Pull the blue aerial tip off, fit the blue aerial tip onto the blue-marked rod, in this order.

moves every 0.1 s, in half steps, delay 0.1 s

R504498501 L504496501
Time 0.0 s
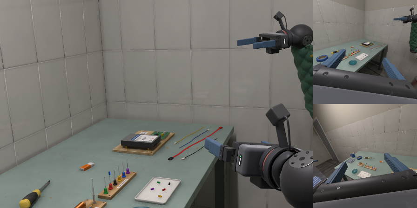C514 R577525576404507474474497596110e686625634 L539561421470507595594519528110e649521292

R496502497500500498500
R485510495501502496500
R466524488499502492500
R448536483501504486500 L502498500
R431546477501506482500
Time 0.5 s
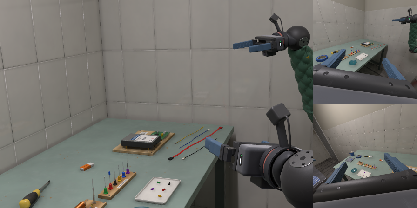C514 R570530574404513475475498597110e681624632 L539561421470507595594519528110e649521292

R421552474502506480496
R416556471502506478500
R416556471502506478484
R414554468502506478500
R414554468502506478488
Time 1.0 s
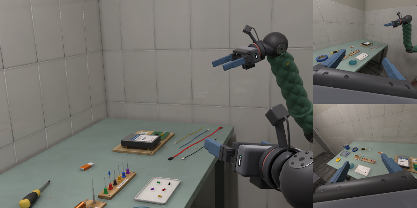C514 R547545566407532481480501598094e664622625 L539561421470507595594519528110e650521292

R416552471502506478500
R414554470500506478488
R416550471500508478500
R414550470502508478487
R414550468502506478500
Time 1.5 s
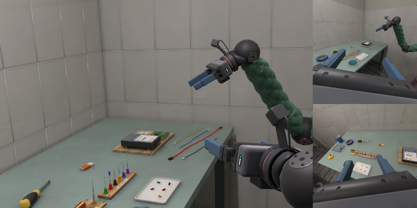C514 R524560557415550487486503599057e647618616 L539561421470507595594519528110e650521292

R414552470502506478488
R416552471502506478500
R418550471502506478488e433478445
R418552471502506478500
R416554469502506478495
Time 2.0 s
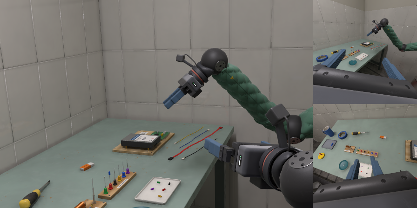C514 R498576548428569493492503600028e630612603 L539561421470507595594519528110e650521292

R418554471502506478500
R418554469500506478500
R418556469500508478500
R420558471502508480500
R422562472502506480500e437462420
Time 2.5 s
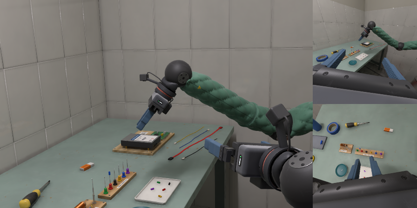C514 R478590540441581497498502600028e614602588 L539561421470507595594519528110e650520292

R426564472502506480500e439454420
R434564474502506480500e443438433
R441560479501506482500e447434435
R454554486501504484500e456444437
R468548486500504488500e463448449
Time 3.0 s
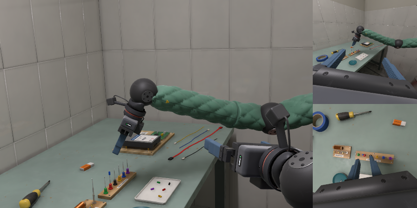C514 R461608534457590501503501600028e602589572 L539561421470507595594519528110e650520292

R479534492499504492500e473458459
R486522498499502494500
R494516499
R498508498
R500502498500500500500
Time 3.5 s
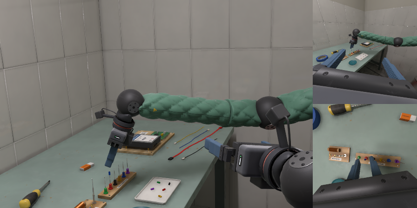C514 R457615532462592502505500600028e599584567 L539561421470507595594519528110e650520292

hold
hold
hold
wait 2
R506494503
R506492503
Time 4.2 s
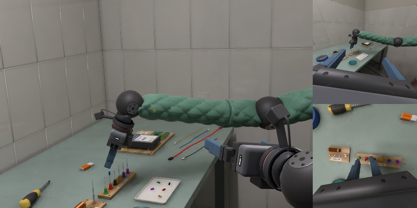C514 R457615532462593502505500600028e598584566 L539561421470507595594519528110e650520292

R506492503
hold
hold
hold
R504504499
R504514499
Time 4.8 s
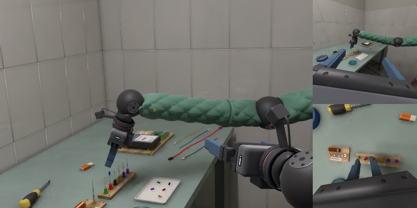C514 R457615533462593502505500600028e599584567 L539561421470507595594519528110e650520292

R504522499
R504526499
R504528499
R504526499
R504516499
